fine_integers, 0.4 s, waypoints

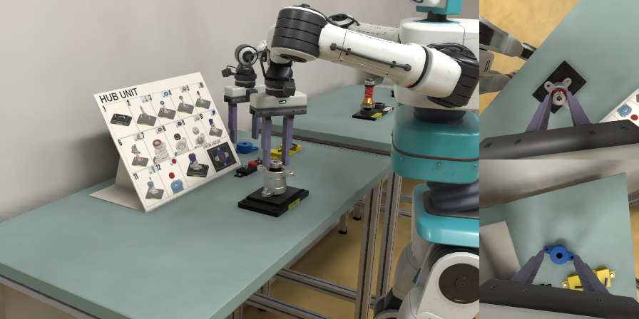R 580 -302 50, 0 0 -100, -63 -77 0, 76. L 408 78 107, 0 0 -100, 83 56 0, 39. Base. Camera 182 1353 531, 23 -92 -31, -97 -25 2
57998,-30232,4985,29586,-10550,-3,7556,40817,7820,10705,14659,27743,51,3858,0,0,0

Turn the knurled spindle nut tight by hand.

57978,-30243,4938,29605,-10489,33,7556,40809,7854,10760,480,31355,-31,3857,-13,-4,1
